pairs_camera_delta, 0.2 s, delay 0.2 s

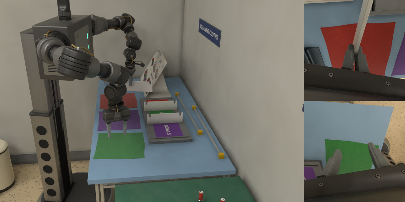R -156 146 1344, -2 91 41, -92 15 -37, 60. L -145 -120 2064, 1 91 41, -16 41 -90, 5. Base. Camera 1662, 1 -91 -41

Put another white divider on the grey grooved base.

R: position x=-1 y=-1 z=+0 | L: position x=+91 y=+31 z=-27 rotation rx=+0.0 ry=-7.7 rz=-4.1 grip=-5 | base forward=+0 left=+0 turn_left=+0.0
